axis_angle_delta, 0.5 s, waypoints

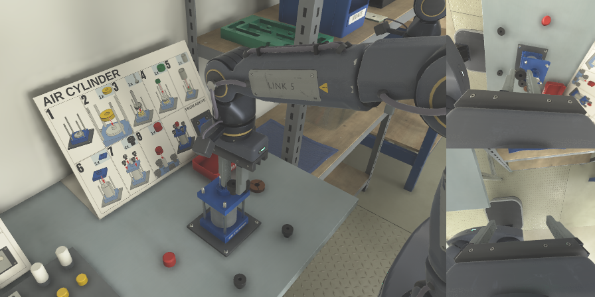R 329 -235 206, 0 0 -100, 0 -100 0, 110. L 458 214 176, 0 0 -100, 100 8 0, 23. Base. Camera 141 588 650, 53 -58 -62, -74 -67 -1

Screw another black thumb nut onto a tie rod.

right position: 0.0 0.0 0.0
left position: 6.7 0.9 0.5; rotation: 0.00 -0.01 1.00 53.1; gripper: 0.0
base: 0.0 0.0 0.0
